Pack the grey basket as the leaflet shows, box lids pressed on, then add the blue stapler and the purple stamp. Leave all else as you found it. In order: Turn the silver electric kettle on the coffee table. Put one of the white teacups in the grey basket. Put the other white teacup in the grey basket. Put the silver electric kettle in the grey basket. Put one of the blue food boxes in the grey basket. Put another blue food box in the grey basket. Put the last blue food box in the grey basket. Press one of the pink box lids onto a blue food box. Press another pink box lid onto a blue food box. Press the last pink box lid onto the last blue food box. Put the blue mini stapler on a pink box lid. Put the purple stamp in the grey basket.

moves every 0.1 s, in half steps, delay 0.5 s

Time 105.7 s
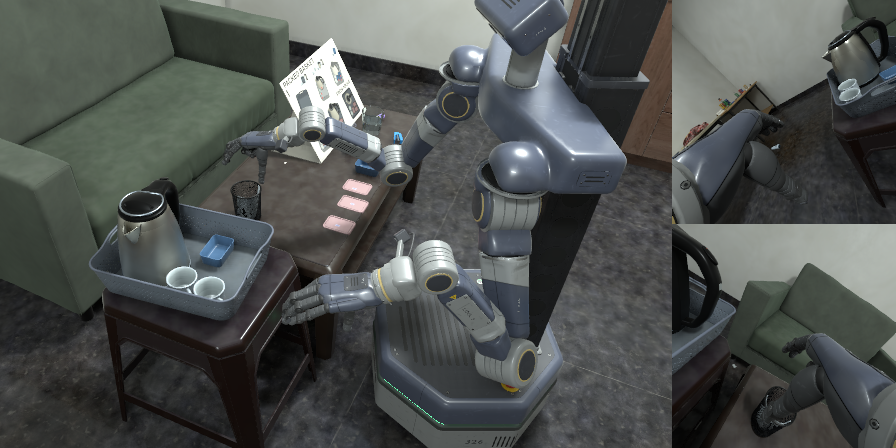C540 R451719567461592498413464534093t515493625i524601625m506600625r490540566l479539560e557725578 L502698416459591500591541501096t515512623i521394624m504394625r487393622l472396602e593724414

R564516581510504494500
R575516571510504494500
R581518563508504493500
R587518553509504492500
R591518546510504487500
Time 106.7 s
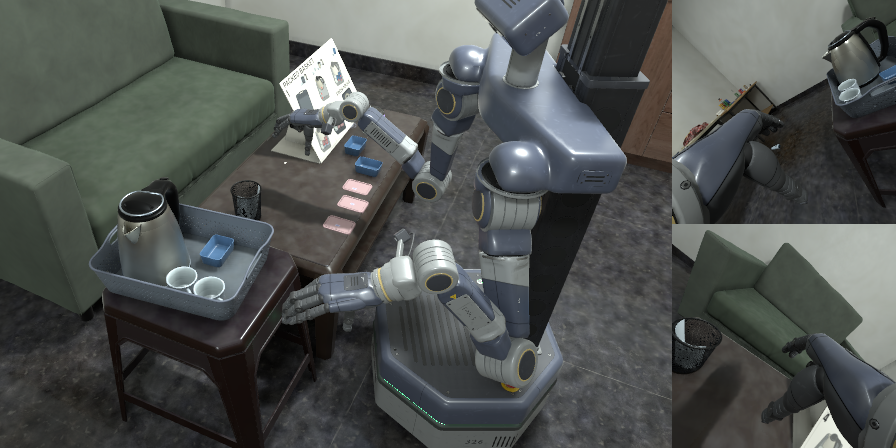C540 R485727611468593516413465534093t515493625i524601625m506600625r490540566l479539560e582733569 L502698416459591500591541501096t515512623i521394624m504394625r487393622l472396602e593724414

R592530532509504473500
R589534538508504474500
R585538540507506476500
R578548545508504479500
R568554546506504485500
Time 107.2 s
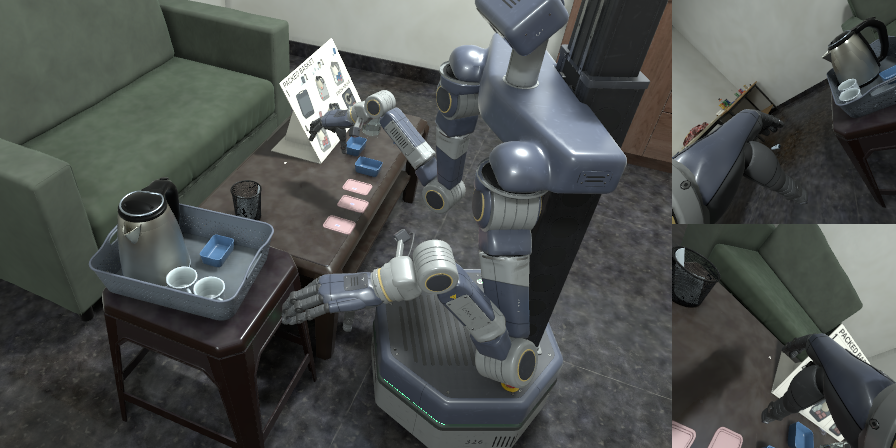C540 R512734621491596526409482536093t515493625i524601625m506600625r490540566l479539560e587734559 L502698416459591500591541501096t515512623i521394624m504394625r487393622l472396602e593724414

R548552537503502490500
R525544524
R512526511501502498500
hold
R500500500
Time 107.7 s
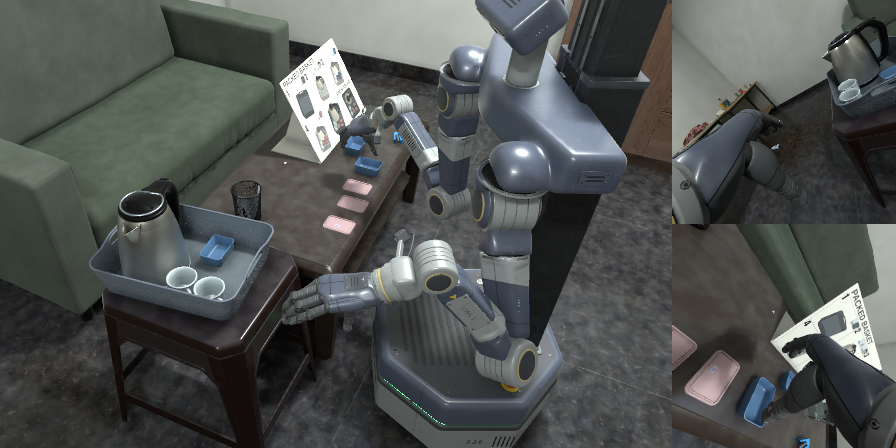C540 R535747633512594532408498539093t515493625i524601625m506600625r490540566l479539560e588734551 L502698416459591500591541501096t515512623i521394624m504394625r487393622l472396602e593724414

hold
hold
hold
R503516506
R506534513
R509544517
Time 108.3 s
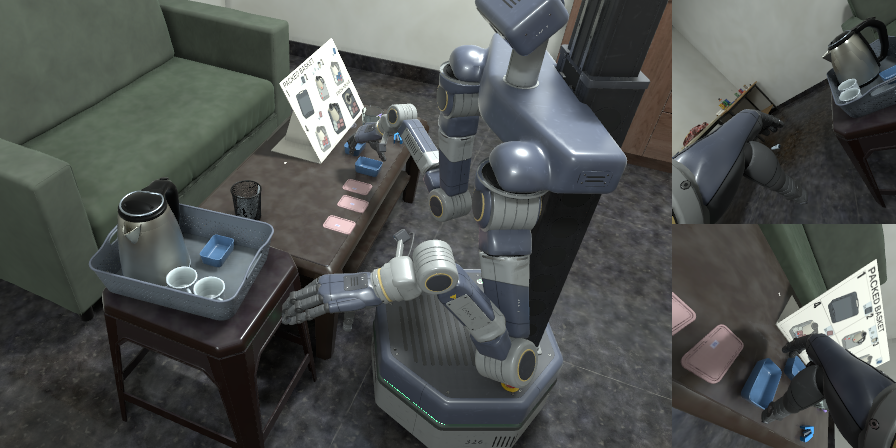C540 R539753636514593533408500540093t515493625i524601625m506600625r490540566l479539560e589734549 L502698416459591499591541501096t515512623i521394624m504394625r487393622l472396602e593724414

R509546517
R506538513
R504526509
R504514505
hold
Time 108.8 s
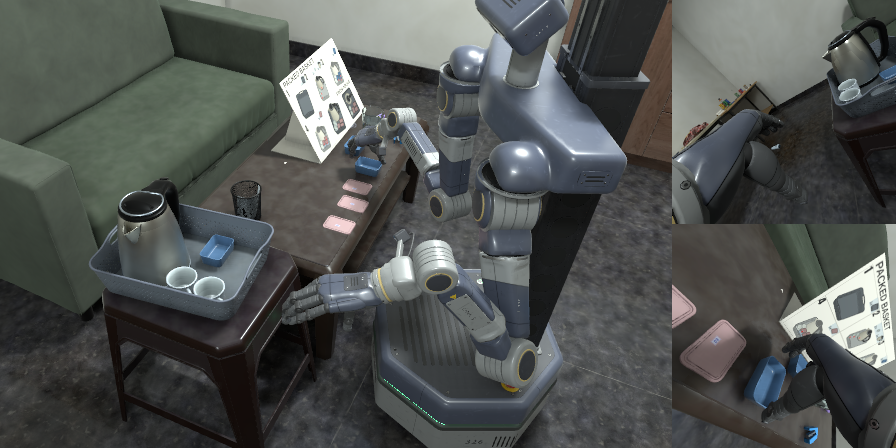C540 R540759639514593533408500540093t515493625i524601625m506600625r490540566l479539560e588734548 L502698416459591500591541501096t515512623i521394624m504394625r487393622l472396602e593724414

hold
R500498500
hold
hold
hold
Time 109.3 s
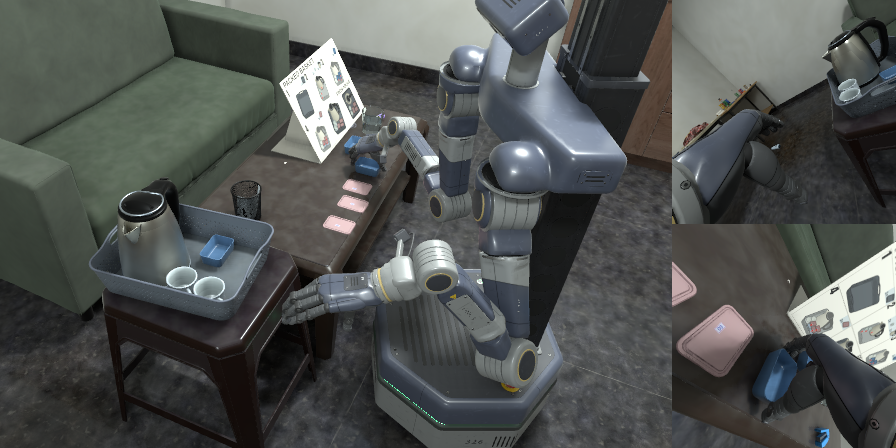C540 R541766641514593533408500540093t515493625i524601625m506600625r490540566l479539560e588734548 L502698416459591499591541501096t515512623i521394624m504394625r487393622l472396602e593724414

R500498500
hold
R500500500
hold
R500500500
Rt500507500i500492500m500492500
Rt500503501i500499500m500499500
Rt500505501i500498500m500497500r500500498l500500499
Rt500502499i500497500m500495500r501500500l500501500
Rt500507499i500496500m500495500l501500500
Ri500496500m500495500r500500501l500500501
Rt500497500i500501500m500500499
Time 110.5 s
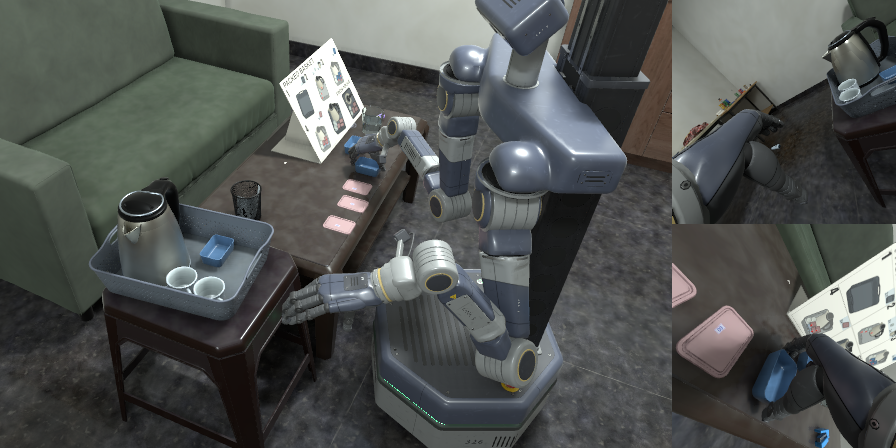C540 R540766641514593533408500540083t515497625i524595626m506596625r490540566l479539560e588734548 L502698416459591499591541501096t515512623i521394624m504394625r487393622l472396602e593724414

Rt500502501i500499500m500497500r500500499l500500499
Rt500508501i499497500m500495500r500500497l500500497
Rt500512501i499495500m500494500l501500497
Rm500494500r500500497
Rt500510501i500494501m500492500r500500497l501501497
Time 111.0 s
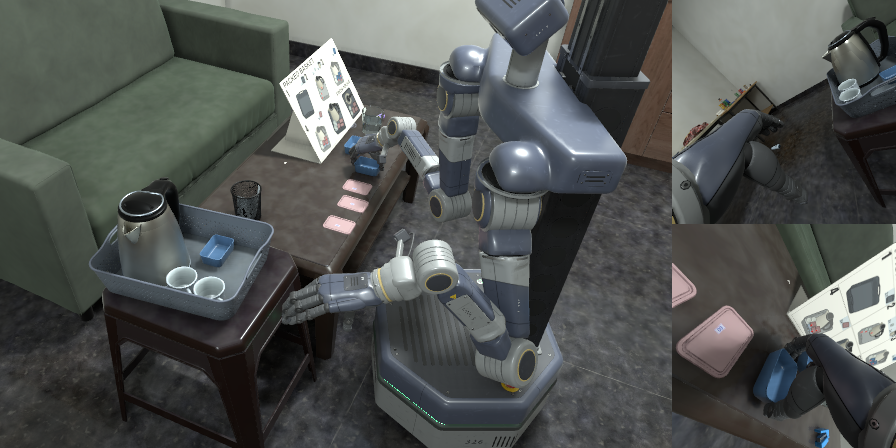C540 R540766641514593533408500540080t515499624i524594626m506594625r490540566l479539560e588734548 L502698416459591499591541501096t515512623i521394624m504394625r487393622l472396602e593724414

hold
Rr500500497
Rt500511500r500500497l500500498
R502490501
R502472501i500496500m500494499r500501497l500500498
R495450493499498502500
